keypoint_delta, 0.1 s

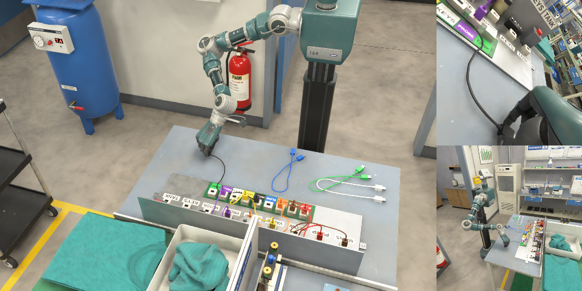R -104 1176 1225, -18 98 11, -57 -1 -82, 7, tips 15 30 125, 16 59 126, 7 44 64, -10 42 57, -22 41 52. Base. Camera 2003, -4 68 73, 100 5 0

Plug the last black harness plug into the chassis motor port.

R517495492481499485500499490t501506499i501494498m500500503r500501502l500500502 B500500500
